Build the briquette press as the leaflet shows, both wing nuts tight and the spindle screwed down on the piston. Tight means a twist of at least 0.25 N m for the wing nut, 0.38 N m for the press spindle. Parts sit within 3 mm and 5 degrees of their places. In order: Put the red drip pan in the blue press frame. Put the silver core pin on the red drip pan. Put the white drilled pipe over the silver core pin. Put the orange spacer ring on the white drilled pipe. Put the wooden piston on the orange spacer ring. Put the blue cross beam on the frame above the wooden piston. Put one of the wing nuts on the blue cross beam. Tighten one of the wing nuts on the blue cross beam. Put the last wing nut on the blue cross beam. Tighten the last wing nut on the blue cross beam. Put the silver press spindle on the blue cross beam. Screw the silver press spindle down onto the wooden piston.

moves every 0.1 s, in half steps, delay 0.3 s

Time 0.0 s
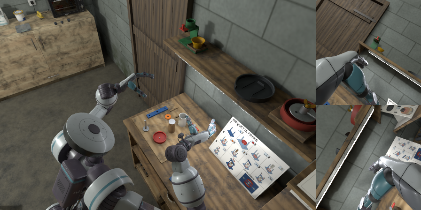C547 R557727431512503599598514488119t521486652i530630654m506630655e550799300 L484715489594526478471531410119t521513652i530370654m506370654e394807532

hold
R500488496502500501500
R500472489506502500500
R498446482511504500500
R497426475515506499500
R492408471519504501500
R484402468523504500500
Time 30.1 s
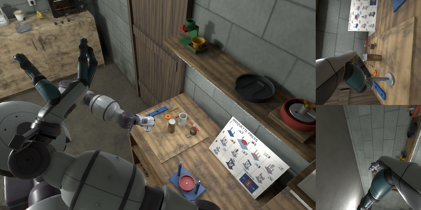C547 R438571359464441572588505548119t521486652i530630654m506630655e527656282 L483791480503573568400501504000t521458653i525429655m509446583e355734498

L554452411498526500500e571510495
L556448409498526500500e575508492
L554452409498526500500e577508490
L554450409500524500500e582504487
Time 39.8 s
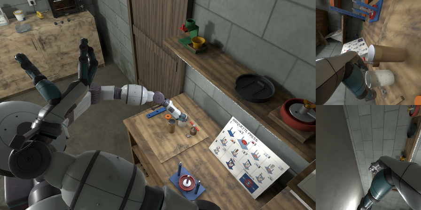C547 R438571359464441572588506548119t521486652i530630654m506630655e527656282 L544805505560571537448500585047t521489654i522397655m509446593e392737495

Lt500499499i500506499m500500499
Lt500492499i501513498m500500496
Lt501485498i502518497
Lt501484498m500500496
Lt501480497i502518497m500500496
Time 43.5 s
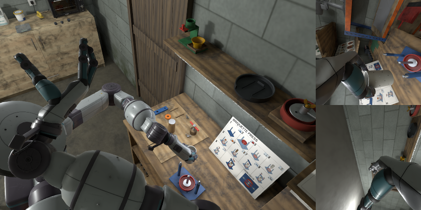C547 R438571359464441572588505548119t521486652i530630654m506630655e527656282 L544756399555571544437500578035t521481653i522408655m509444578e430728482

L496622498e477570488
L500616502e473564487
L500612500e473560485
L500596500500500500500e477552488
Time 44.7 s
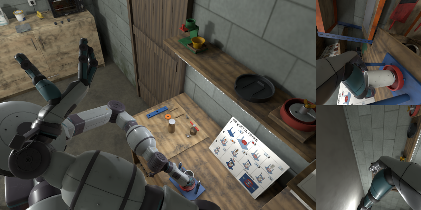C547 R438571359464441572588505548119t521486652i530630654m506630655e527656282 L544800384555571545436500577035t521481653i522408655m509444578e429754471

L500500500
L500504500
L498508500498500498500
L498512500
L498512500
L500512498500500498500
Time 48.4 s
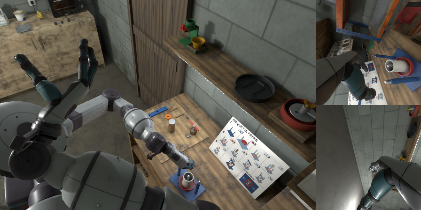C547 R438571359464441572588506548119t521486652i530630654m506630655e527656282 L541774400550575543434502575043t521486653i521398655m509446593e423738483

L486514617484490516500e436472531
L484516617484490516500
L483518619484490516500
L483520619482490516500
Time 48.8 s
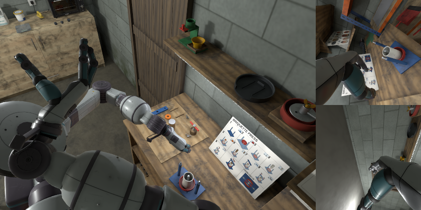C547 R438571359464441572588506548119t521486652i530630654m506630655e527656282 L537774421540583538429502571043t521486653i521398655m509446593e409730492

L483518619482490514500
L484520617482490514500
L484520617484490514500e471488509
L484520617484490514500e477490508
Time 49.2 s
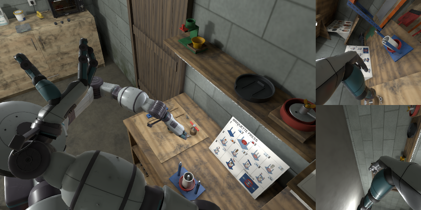C547 R438571359464441572588506548119t521486652i530630654m506630655e527656282 L533778444528591531425501566043t521486653i521398655m509446593e397726497

L483518619484490514500e483496504
L483522619482490514500e492504501
L483524619482490514500e500506498
L484530617482490514500e508510497
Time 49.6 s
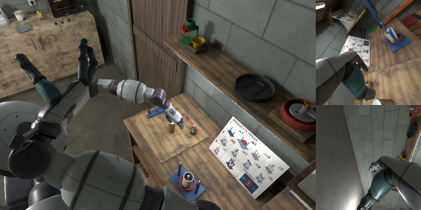C547 R438571359464441572588505548119t521486652i530630654m506630655e527656282 L529782470516597520420501560043t521486653i521398655m509446593e390723499

L484534615483490512500e517514494
L486540613483490512500e527516491
L486546611485490512500
L485564599487492511500
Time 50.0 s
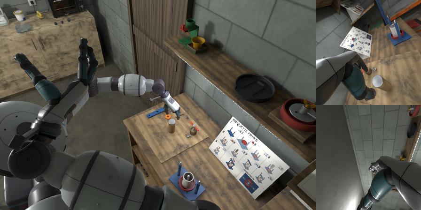C547 R438571359464441572588506548119t521486652i530630654m506630655e527656282 L524787494506600508416501554043t521486653i521398655m509446593e390725499

L487578587489494509500
L491590561
L494596534
L499584512502500500500e526530481
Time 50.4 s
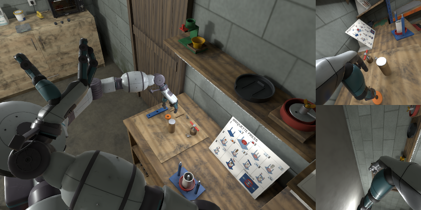C547 R438571359465441572588506548119t521486652i530630654m506630655e527656282 L521795513499600496413501549043t521486653i521398655m509446593e397729496

L500562504
L502532500
L498518498
hold
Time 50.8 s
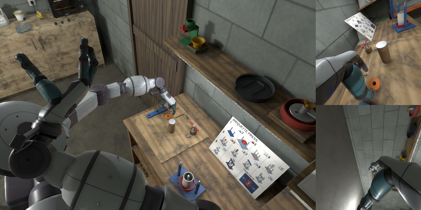C547 R438571359465441572588506548119t521486652i530630654m506630655e527656282 L519814524496600491412501547043t521486653i521398655m509446593e405737492

L500502500
hold
hold
L500508500t500498500i500501500
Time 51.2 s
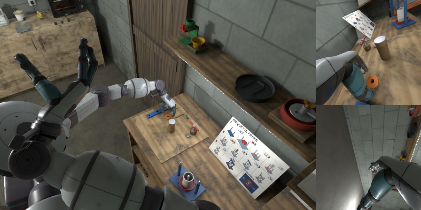C547 R438571359464441572588506548119t521486652i530630654m506630655e527656282 L519819524496600492412500548043t521486653i521398655m509446593e406739490

L500516500
L500524500t501492500i501507500m500500498
L500524500t500498500i500502500m499500500
L500524500t500494500i500506500m500500499
L498520500t500502500i500498500m500500501
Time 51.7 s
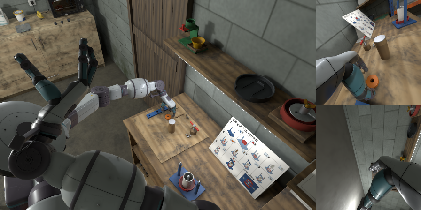C547 R438571359464441572588505548119t521486652i530630654m506630655e527656282 L519820524496600492412500548042t521485653i521399655m509446593e407739490

L500512500i500498500
hold
L500502498
hold
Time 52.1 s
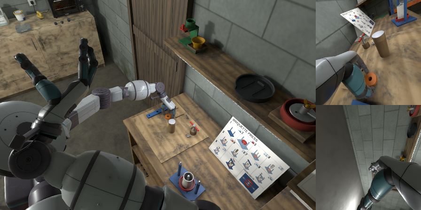C547 R438571359464441572588506548119t521486652i530630654m506630655e527656282 L519825524496600492412500548034t521480653i522404655m509446592e408742488

hold
Lt500496500i500503500
Lt500493500i500507500
Lt500490500i501510500
Lt500499500i500503500
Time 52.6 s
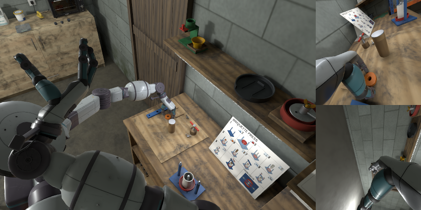C547 R438571359464441572588506548119t521486652i530630654m506630655e527656282 L519825524496600493412500547038t521482653i522401655m509446593e408742488

Lt500497499i500504499m500500499
Lt501494499i501507499m500500496
Lt501491499i501509499
Lm500500496
Lt500491499i501509499m500500496
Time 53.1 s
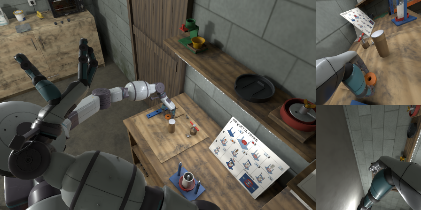C547 R438571359464441572588506548119t521486652i530630654m506630655e527656282 L519826523496600492412500548028t521476653i522408654m509446592e408742488

Li501510499m500500496
Lm500500496
L500492502m500500496
L500474502
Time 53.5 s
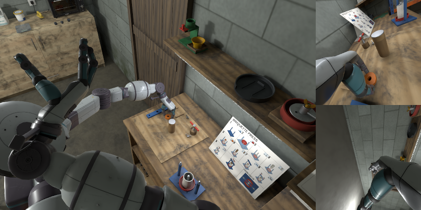C547 R438571359464441572588506548119t521486652i530630654m506630655e527656282 L519825524496600492412500548026t521474653i522409655m509446586e408742488

L500446500m500500496
L500420500e473460525
L501404492500498500500e469452527
L503398476m500499499e465452526
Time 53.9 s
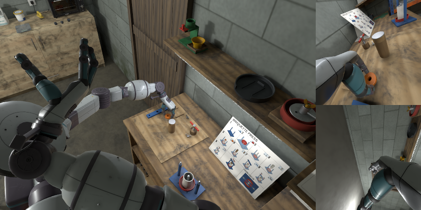C547 R438571359464441572588506548119t521486652i530630654m506630655e527656282 L519823524496600492412500548026t521475653i522410655m509445582e407741489

L509402453500498500500
L511420431500496500500
L515436411498492500500
L516448401498490500500
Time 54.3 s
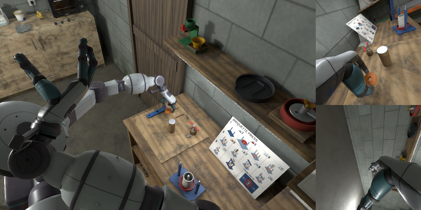C547 R438571359464441572588505548119t521486652i530630654m506630655e527656282 L519806522497600493412500547027t521475653i522410655m509445579e401733494

L519456397498490500500e481478510
L517464393498492500500e489478507
L518470391498492500500e495484506
L520476389498490500500e502490502
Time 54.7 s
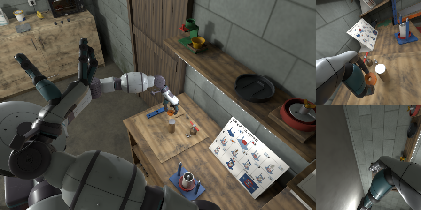C547 R438571359464441572588505548119t521486652i530630654m506630655e527656282 L523791503497600493409500542027t521475653i522410655m509445579e394728498

L520482391498490500500e510492501
L520480389498490500500e514492497
L518480389498492500500e521494496
L518482387498492500500e527494495
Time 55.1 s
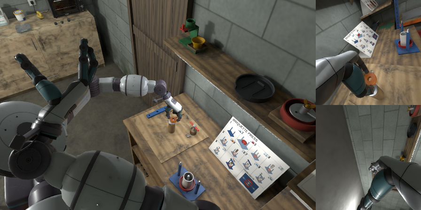C547 R438571359464441572588506548119t521486652i530630654m506630655e527656282 L526786484497600493407500536027t521475653i522410655m509445579e393724499

L520482389498490498500
L520482391500490498500
L520482389500492500500
L520482389500492500500e550496483
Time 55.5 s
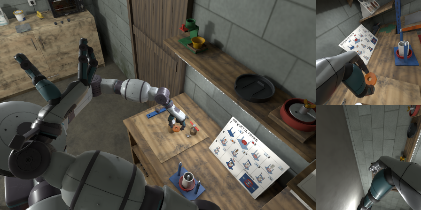C547 R438571359464441572588506548119t521486652i530630654m506630655e527656282 L531782459498600491404500529027t521475653i522410655m509445579e397722498

L520482389500490500500
L520482389500490500500
L518488389500490500500
L520488389500490498500e565506471
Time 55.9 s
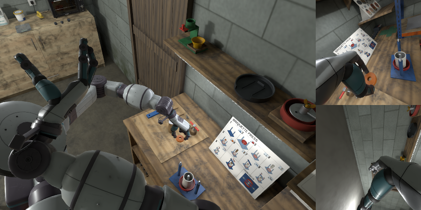C547 R438571359464441572588505548119t521486652i530630654m506630655e527656282 L535778437499600491403501523027t521475653i522410655m509445579e405722496

L520492389500490498500e568504465
L520500387500492500500e573510459
L520512389498492500500e571520453
L517528393500492500500e568528451
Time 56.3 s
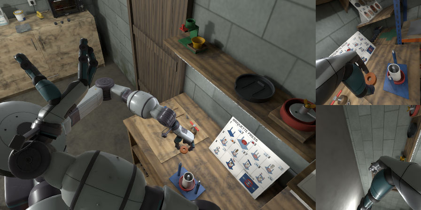C547 R438571359464441572588506548119t521486652i530630654m506630655e527656282 L539775414499600491401501516027t521475653i522410655m509445579e417723490

L515546411e555536454
L511566435500498498500e536542462
L506574464
L501562486
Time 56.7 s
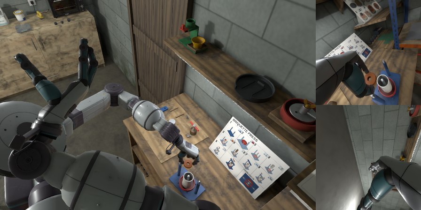C547 R438571359464441572588506548119t521486652i530630654m506630655e527656282 L543778395499600491401500511027t521475653i522410655m509445579e432727481

L500538498
L498522502
L500506500
hold
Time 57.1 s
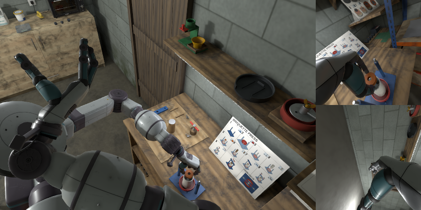C547 R438571359464441572588506548119t521486652i530630654m506630655e527656282 L545792386500600491400501510027t521475653i522410655m509445579e437734475

hold
hold
hold
hold
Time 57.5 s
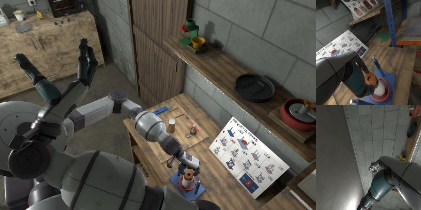C547 R438571359464441572588505548119t521486652i530630654m506630655e527656282 L544793386500600491400501510027t521475653i522410655m509445579e436736475

L500504502500498502500
L502510502
L502514500500500502500
L502512500
L502512500
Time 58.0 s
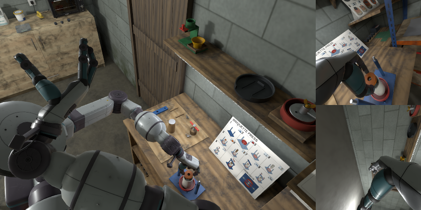C547 R438571359464441572588506548119t521486652i530630654m506630655e527656282 L544793386500600491400501509027t521475653i522410655m509445579e436736475

L502512502
L500512500
L500510500
L500512500
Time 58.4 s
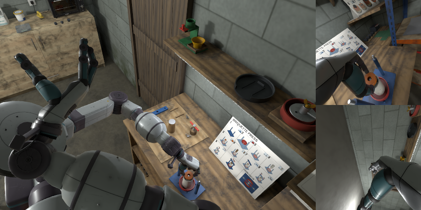C547 R438571359464441572588506548119t521486652i530630654m506630655e527656282 L545796386499600491400500509027t521475653i522410655m509445579e436737475

L500512500
L500512500
hold
hold
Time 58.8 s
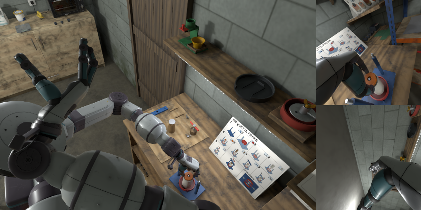C547 R438571359464441572588506548119t521486652i530630654m506630655e527656282 L545798386499600491400500509027t521475653i522410655m509445579e436739474

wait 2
L500506500t500496499i500504499
Lt500501500i500499500
hold
Li500499500
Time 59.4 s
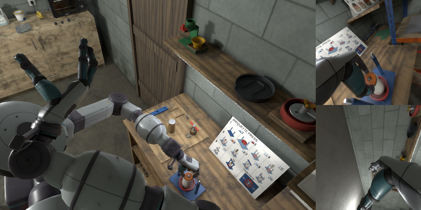C547 R438571359464441572588506548119t521486652i530630654m506630655e527656282 L545799386499600491400500509027t521475653i522410655m509445579e436740474

Lt500501500i500499500
L500502502t500502500i500498500
L500500502t500506500i499494500m500500502
L500494500t500511500i499490500m500501507e502490502
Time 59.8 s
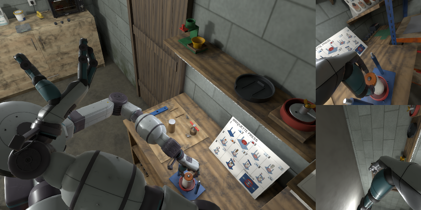C547 R438571359464441572588506548119t521486652i530630654m506630655e527656282 L545800386499600491400500509029t521476653i522408655m509445579e436740474

L500478500t500515500i500489500m500500507e504482504
L500456500i500490500m500500507e505472507
L498432502t500509500i500492500m500500507e505464511
L497412510502500500500t500504500i500495500m500501506e505452513
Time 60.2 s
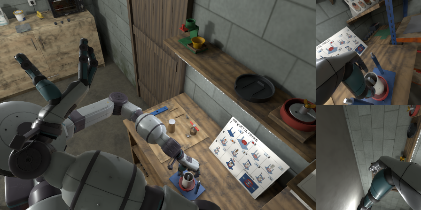C547 R438571359464441572588506548119t521486652i530630654m506630655e527656282 L545800386499600491400500509037t521481653i521402655m509445581e436739474

L492410535508502501500e495444524
L488424561516502500500m500500502e483440532
L481452586522504498500e468448537
L477470600528504497500e458454538
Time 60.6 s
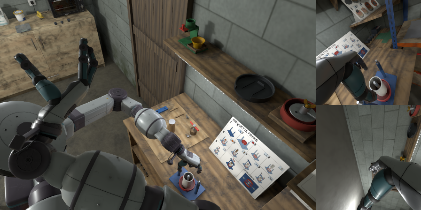C547 R438571359464441572588505548119t521486652i530630654m506630655e527656282 L545787387500600491400500509055t521494653i521391655m509446591e437732476

L475492606530504497500e454466537
L475506606530504497500e452474535
L477512606530506497500e450480533
L477514606533506495500e448482531
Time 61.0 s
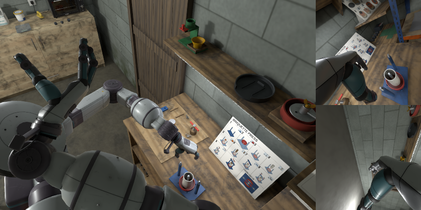C547 R438571359464441572588505548119t521486652i530630654m506630655e527656282 L541775405501600508401500512056t521495653i521390655m509446593e431721483

L475522604533504495500e447490529
L475524604531504495500e447494527
L477522604531504495500e445494524
L475526606531506495500e443498522
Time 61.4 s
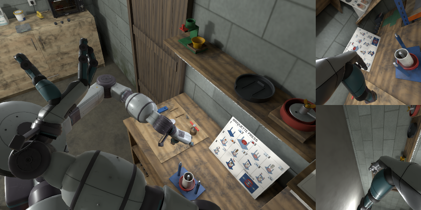C547 R438571359464441572588506548119t521486652i530630654m506630655e527656282 L536778428505595529401500515056t521495653i521390655m509446593e420717490

L475524606531506493500e441500522
L475526606531504493500e442502520
L475526604531504493500e444504518
L477524606529504493500e444504516
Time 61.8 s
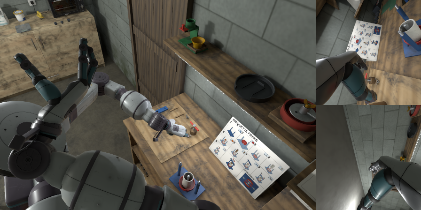C547 R438571359464441572588505548119t521486652i530630654m506630655e527656282 L531782450510587549402500519056t521495653i521390655m509446593e409716495

L475530600525504495500e444508514
L480530590517502496500e451508511
L488532561508502497500
L492536533
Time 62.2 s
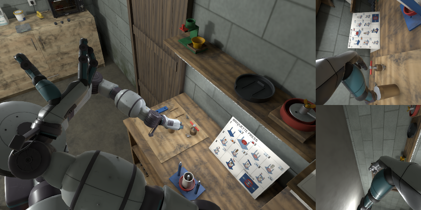C547 R438571359464441572588506548119t521486652i530630654m506630655e527656282 L526786469514576563402500522056t521495653i521390655m509446593e398717499

L497528508
L500512502
L502502500
hold
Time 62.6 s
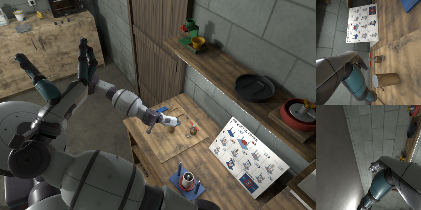C547 R438571359464441572588506548119t521486652i530630654m506630655e527656282 L523793483517571568403501523056t521495653i521390655m509446593e390719500

hold
hold
hold
L500510502t500495501i500502500
L501518506t500491501i500506500
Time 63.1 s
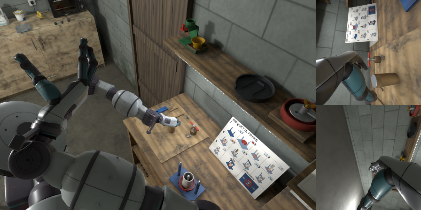C547 R438571359464441572588505548119t521486652i530630654m506630655e527656282 L523794483517571568403501523056t521495653i521390655m509446593e390720500

L501524510502500500500t500489500i500509500
L503524512t500490500i500510500
L501524512t500491500i500510500
L503524512t500491500i501511500
L503524510t500491500i501511500
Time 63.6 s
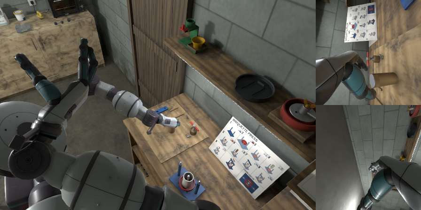C547 R438571359464441572588506548119t521486652i530630654m506630655e527656282 L523796484517571569403501523048t521488654i521394655m509446593e390721500

L503522508t500492500i501506500e504504498
L501514506t500499499i500504499
Lt502490497i502513497m500500497
Lt503481495i503521495m500501496
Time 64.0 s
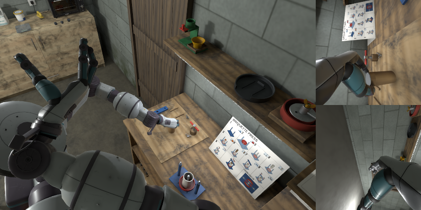C547 R438571359464441572588506548119t521486652i530630654m506630655e527656282 L524801487517570569403500523028t521476654i522408655m509446593e391723499

Lt503478495i503522495m500501496
Lt502477495i503523495m500500496
Lm500500496
Lm500500496
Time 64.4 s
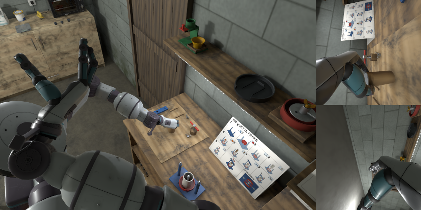C547 R438571359464441572588506548119t521486652i530630654m506630655e527656282 L524803488517570569403501523027t521476653i522410654m509446591e391723499

Lm500500496
hold
Lm500500496
hold
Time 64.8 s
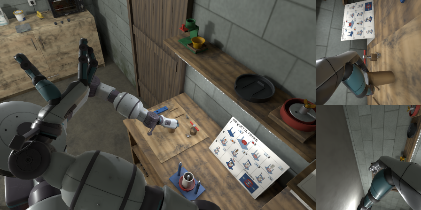C547 R438571359464441572588506548119t521486652i530630654m506630655e527656282 L524803488517570569403501523026t521475653i522411654m509446585e391724499

L500490500
L500472498m500498498
L504450482500502500500
L509436453500504500500
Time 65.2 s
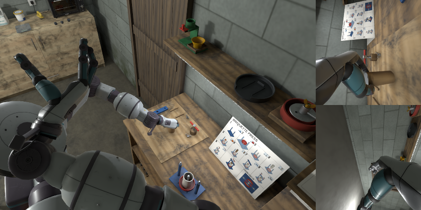C547 R438571359464441572588506548119t521486652i530630654m506630655e527656282 L524803488517570569403501523026t521475653i522411654m509446581e391724499

L514432423500510500500e524472499
L516436405500514500500e530472497
L517440399500518500500e533476495
L515446397500520502500e535482494
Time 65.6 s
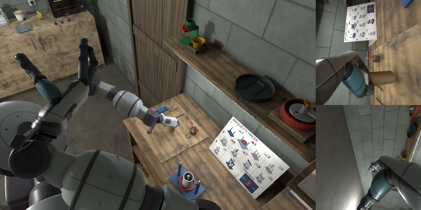C547 R438571359464441572588505548119t521486652i530630654m506630655e527656282 L525795484518570569403501525027t521475653i522411654m509444579e391721500

L517444397500522500500e539480492
L517442399500522500500e541476490
L517444399498520500500e545476489
L517442397498520502500e548474487
